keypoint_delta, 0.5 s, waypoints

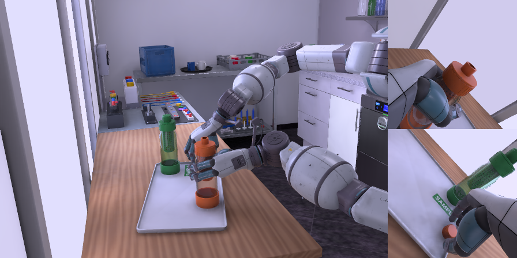R 9 541 1376, -4 98 20, -98 0 -19, 43, tips 21 26 153, 30 89 155, 6 89 155. L -11 452 1086, -77 32 55, 57 -5 82, 23, tips 27 -37 150, 30 -80 152, 6 -81 153. Camera 576, -1 29 96, 100 5 0

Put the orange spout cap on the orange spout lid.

R501506500495501499504501501t500500500i500499500 L500500500492500488509499511t504475492i500517495m500505497
